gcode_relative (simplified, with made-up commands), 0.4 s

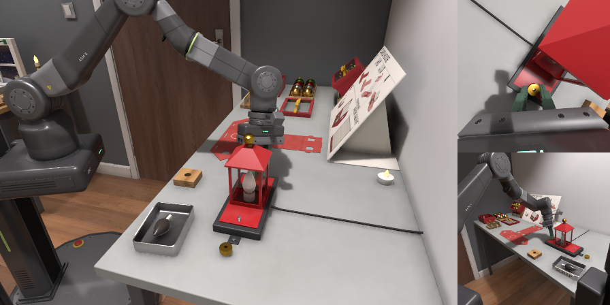R 659 -262 44, -12 -28 -95, -95 -24 19, 25. Base. Camera 520 -906 451, 9 88 -47, 99 -12 -4

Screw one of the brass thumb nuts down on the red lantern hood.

G91 G1 X0.2 Y-0.1 Z-0.6 A-0.5 B-14.8 C-46.6 S14.4
